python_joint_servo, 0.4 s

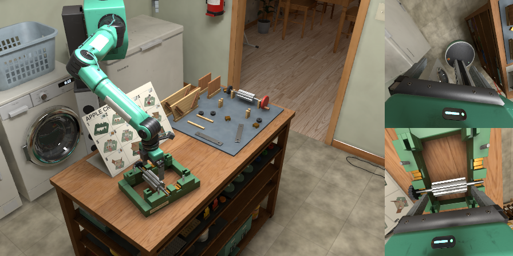R joints 76 113 -111 74 -74 59 -70, 161 -863 117, 1 0 -100, 45 -89 0, 110. L joints 109 68 -79 137 -63 104 -108, 352 278 429, -1 0 -100, 0 -100 0, 110. Torso joints 793. Base. Camera 69 -2018 1138, 18 80 -58, 98 -22 0
right.servo_j([1.329, 1.964, -1.930, 1.299, -1.285, 1.036, -1.226])
right.gripper.move(0.110)
left.servo_j([1.897, 1.193, -1.373, 2.387, -1.108, 1.817, -1.877])
left.gripper.move(0.110)
torso.move(0.793)
base.move(0.000, 0.000, 0.000)

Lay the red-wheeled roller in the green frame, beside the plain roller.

right.servo_j([1.263, 1.971, -1.787, 1.475, -1.376, 1.083, -1.041])
left.servo_j([1.897, 1.191, -1.373, 2.385, -1.109, 1.816, -1.877])
